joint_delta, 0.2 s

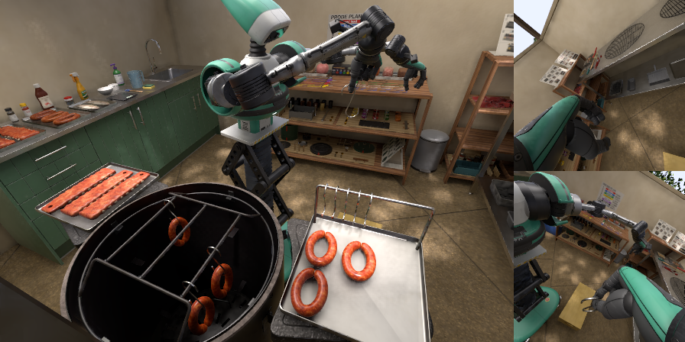R joints 107 31 -80 81 135 -89 -38, 403 -18 1310, -19 -2 -98, -19 98 1, 0, tips 14 41 124, 19 49 125, 6 45 63, -10 43 56, -22 42 51. L joints 86 79 -73 105 47 -92 67, 485 490 1192, 1 19 -98, -66 -74 -15, 31, tips 15 -24 125, 24 -70 125, 7 -70 126, -10 -40 66, -22 -39 60. Torso joints 378. Base. Camera 704 -833 1566, -55 62 -56, 77 63 -6

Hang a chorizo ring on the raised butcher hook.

R501505501509501502504500t502511495i500489495m500500500r500500500l501499501 L501505501507501498501499t500500500m500500500r500500500l500500500 B491504465
